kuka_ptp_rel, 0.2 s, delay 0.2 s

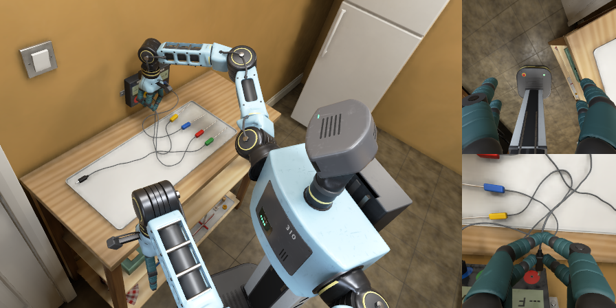R joints 42 116 -61 81 -67 80 114, 253 -670 133, -1 3 -100, 83 56 1, 0, tips 18 0 130, 19 9 131, -19 12 130, -19 -10 130. L joints 101 5 -79 85 -80 103 -7, 407 -59 231, 0 0 -100, 0 -100 0, 112, tips 19 66 131, 19 -66 131, -19 -66 131, -19 66 131. Torso joints 695. Base. Camera 496 238 948, -40 -55 -74, -90 40 19

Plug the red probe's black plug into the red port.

R: PTP_REL {A1 -0.07, A2 0.00, A3 -0.08, A4 -0.13, A5 0.10, A6 -0.12, A7 -0.16}
R: GRIP(0.4)
L: PTP_REL {A1 0.01, A2 0.13, A3 0.05, A4 0.25, A5 0.03, A6 0.00, A7 0.13}
